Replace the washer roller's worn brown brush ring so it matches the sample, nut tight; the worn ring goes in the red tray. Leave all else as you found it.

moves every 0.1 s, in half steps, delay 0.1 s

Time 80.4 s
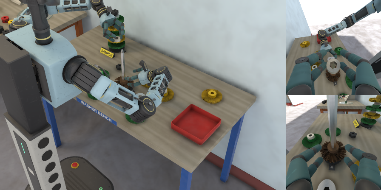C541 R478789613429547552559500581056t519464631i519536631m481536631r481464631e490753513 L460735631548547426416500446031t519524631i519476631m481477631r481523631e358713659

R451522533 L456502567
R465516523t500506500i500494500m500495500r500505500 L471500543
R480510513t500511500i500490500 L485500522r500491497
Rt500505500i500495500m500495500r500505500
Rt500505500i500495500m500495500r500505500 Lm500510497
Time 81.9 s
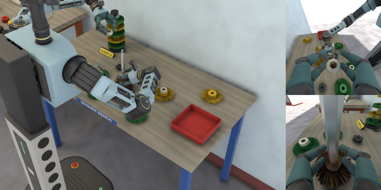C541 R467794620429547552559500581031t519476631i519523631m481528631r481471631e486756519 L451735645548547425416500446031t519524631i519476631m481477631r481523631e353713659

Rm500496500r500506499 Lm500509498
hold
Rr500507499
Rm500495499
R500494496498500500500r500508499
R500482496
R500460496r500508499
R502432498m500494498r500508498
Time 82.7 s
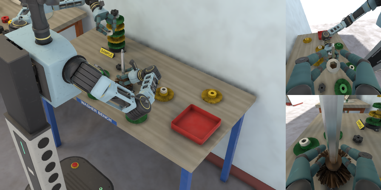C541 R467794620429547552559501581035t519475631i519525631m481528632r481472632e486756518 L451735645548547425416500446031t519524631i519476631m481477631r481523631e353713659

R502404498r500509498 L500498496
R502378498m500493498
R500364496r500510498
R500356496e536456499
R500356496m500492499e536452507
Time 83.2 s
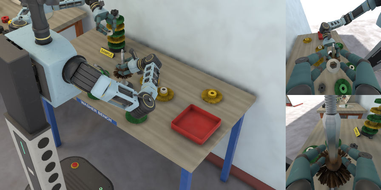C541 R467771620429548552559501581035t519475631i519525631m481528631r481472632e492749516 L451735645548547425416500446031t519524631i519476631m481477631r481523631e353713659

R502354496r500511497
R500358496t500498500i500502500m500494498r500509497 Lm500508498
R502362496
R508380490502502500500
R519406481502504500500
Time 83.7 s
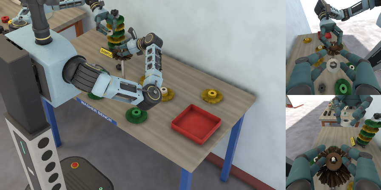C541 R467745620429548552559501581037t519473631i519526631m481528631r481473631e498741519 L451735645548547425416500446031t519524631i519476631m481477631r481523631e353713659

R537440463502506502500
R560470442502510502500m500492498
R580490422500512500500m500492499r500507499
R595500411500516500500m500491499 Lr500493499
R601504405500516500500r500506499e505484404
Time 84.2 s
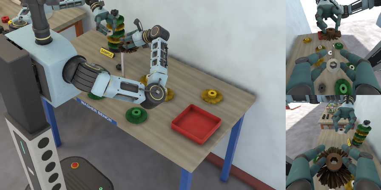C541 R476732612432547556564500577038t519473631i519527631m481529631r481474631e501737512 L451735645548547425416500446031t519524631i519476631m481477631r481523631e353713659

R603506403500516500500e501478404
R603506403500516500500
R603506403500516500500
R603510403500518500500 Lm500508499r500492498
R603518405500520498500m500491498
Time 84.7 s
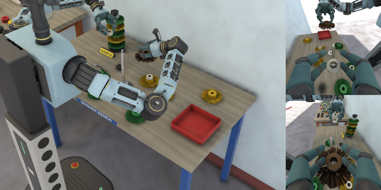C541 R499733593439547564573500569038t519473631i519527631m481528631r481473631e501733492 L452735645548547425416500446031t519524631i519476631m481477631r481524631e353713659

R601530407500522498500
R597544409500524500500 Lm500508498
R591560415498524500500
R585576419498526500500
R580588424498528498500
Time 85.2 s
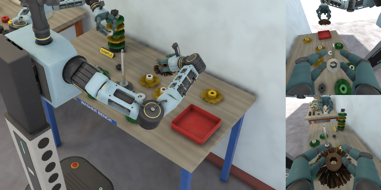C541 R522741572452546574584500555038t519473631i519527631m481528631r481473631e496728475 L452735645548547425416500446031t519524631i519476631m481477632r481524631e353713659

R578594426500530498500e479492463
R576596428500530498500e483498473 Lr500492497
R576596428498532500500 Lm500507497
R574596428498532500500r500507499
R574596428498530500500
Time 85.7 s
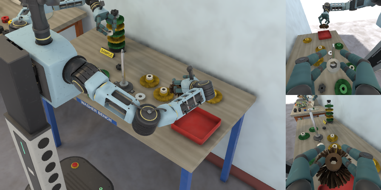C541 R538759559467546582593500538038t519473631i519527631m481528631r481473631e493727470 L452735645548547425416500446031t519524631i519476631m481477631r481523631e353713659

R572598430498530498500
R570602432498528498500
R560606442498526500500m500492499
R545614455498520500500
R527610473498514500500 Lr500493499
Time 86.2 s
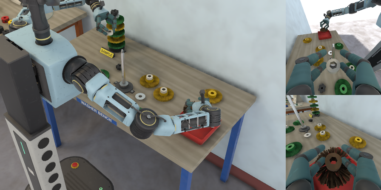C541 R554779545484546587598500518038t519473631i519527631m481527631r481472631e492735473 L452735645548547426416500446031t519524631i519476631m481476631r481523631e353713659

R510596488 Lm500508499
R500574498
R498552502r500508498
R496532502t500491500i500509500m500502499r500498499
Rm500504499r500497499
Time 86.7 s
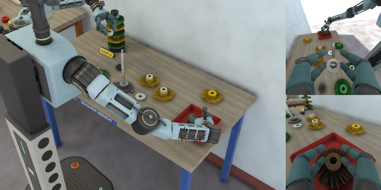C541 R558799541490546588599500512039t519473631i519527631m481527631r481472631e494744487 L452735645548547425416500446031t519524631i519476631m481477631r481524631e353713659

Rm500505499r500496499
Rm500506500r500495500
R498498500m500505500r500495500 Lm500507498
Rm500504500
R498498500500500502500
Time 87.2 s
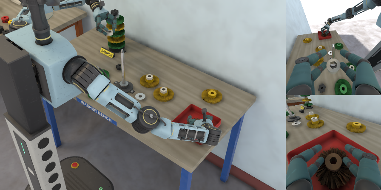C541 R558800541490547588599500512055t519464631i519536631m481533631r481467631e494744487 L452735645548547425416500446031t519524631i519476631m481477631r481524631e353713659

hold
hold
hold
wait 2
R496498502
R494498502
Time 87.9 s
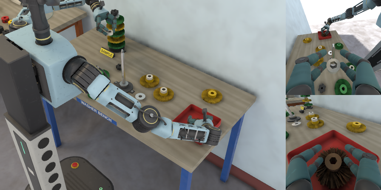C541 R558800541489547588599501512056t519464631i519536631m481535630r481465630e494744488 L452735645548547425416500446031t519524631i519476631m481477631r481524631e353713659

hold
hold
R496496500
hold
hold
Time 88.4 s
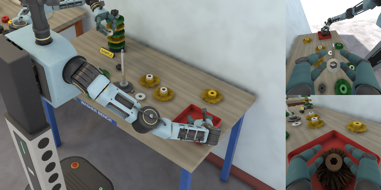C541 R558800542489547588599501512056t519464631i519536631m481535630r481465630e494744487 L452735645548547425416500446031t519524631i519476631m481477631r481524631e353713659

R498488496
R500474490
R501450478
R499432468e494466444 Lr500492498
R487426468500496498500 Lm500506497
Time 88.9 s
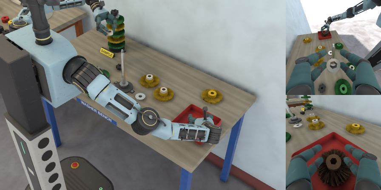C541 R558796540489547588599501511056t519464631i519536631m481535630r481465630e493743484 L452735645547547425416500446031t519524631i519476631m481477631r481524631e353713659

R471432477500492500500
R444454496502482500500
R419476516502474500500
R395496531502466500500 Lm500507499r500493498
R379506540500462500500
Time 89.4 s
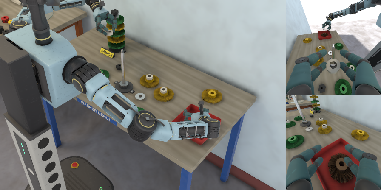C541 R549785538481547586598500522056t519464631i519536631m481535630r481465630e490735471 L452735645547547425416500446031t519524631i519476631m481476630r481523631e353713659

R371510544500460500500
R367512544500458500500e491488482
R367512544502458500500
R367512544502456500500
R367510544502458500500
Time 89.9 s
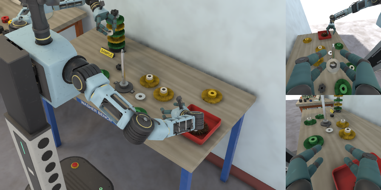C541 R522788547457547577587500548056t519464631i519536631m481535630r481465630e487732465 L452735645547547425416500446031t519524631i519476631m481476631r481523631e353713659

R369510544500458500500
R381510540500462500500 Lr500494498
R397508535500466500500 Lm500508499
R423506526502474500500
R447504518502482500500
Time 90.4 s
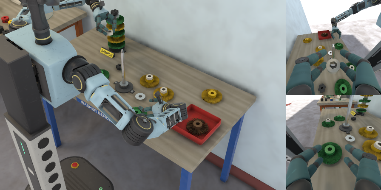C541 R496790555438547562571500571056t519464631i519536631m481535630r481465630e486734465 L452735645547547425416500446031t519524631i519476631m481476631r481523631e353713659

R470502509
hold
hold
Lr500493499
hold
hold
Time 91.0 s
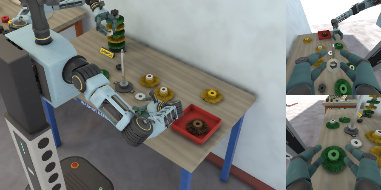C541 R491791556434547559567500575056t519464631i519536631m481535630r481465630e486736466 L452735645548547425416500446031t519524631i519476631m481477631r481524631e353713659

hold
Lm500507498
R500500498
hold
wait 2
R494506504 Lm500506498
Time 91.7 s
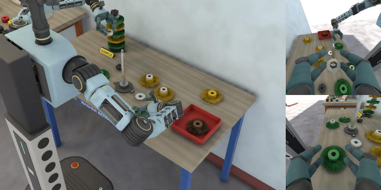C541 R491791556434547559567500575056t519464631i519536631m481535630r481465630e486737466 L452735645548547425416500446031t519524631i519476631m481477631r481524631e353713659

R488512508
R479526517
R471536525
R469544529 Lr500493498
R469544527
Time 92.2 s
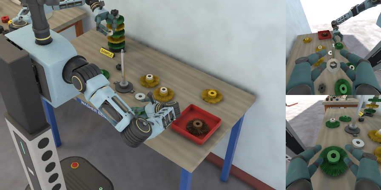C541 R488795559434547559566500575056t519464631i519536631m481535630r481465630e485740468 L452735645548547425416500446031t519524631i519476631m481477631r481524631e353713659

R475536519
R482526513t500506500i500494500m500495500r500505500
R490516508498500500500t500510500i500490500
Rt500505500i500495500
Rt500505500i500495500m500495500r500505500
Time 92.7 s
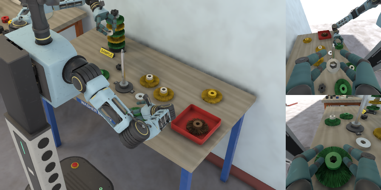C541 R484802563434547559566500575044t519470631i519530631m481532631r481468631e483746471 L452735645548547425416500446031t519524631i519476631m481476631r481523631e353713659

Rt500503500i500497500m500496501
Rm500496500r500504500
Rt500503500i500495499m500496500r500505500
Rt500509497i500484495m500485496r500515496
R500496498t500516495i500475491m500474492r500525492
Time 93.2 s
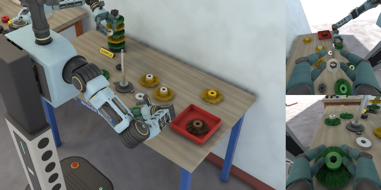C541 R484802563434547558566501575034t519475631i519525631m481528631r481472631e483746471 L452735645548547425416500446031t519524631i519476631m481476631r481523631e353713659

R498488498t500498501i500503501m500498500r500502500e508490498
R498476498r500501501
R498452500m500498500
R498428502m500497500
R500404512502496500500r500504500
